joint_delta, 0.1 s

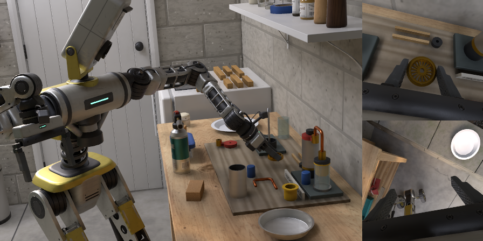R joints 132 85 -101 123 -79 104 -136, 339 -360 316, 22 -1 -97, -9 -100 0, 110. L joints 52 86 -82 107 26 -55 96, 428 538 64, 51 49 -71, 70 -72 0, 57. Torso joints 357. Base. Camera 1368 -1006 772, -64 71 -29, 75 65 -8

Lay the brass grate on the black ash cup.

L526554535532569461461492 B500500500
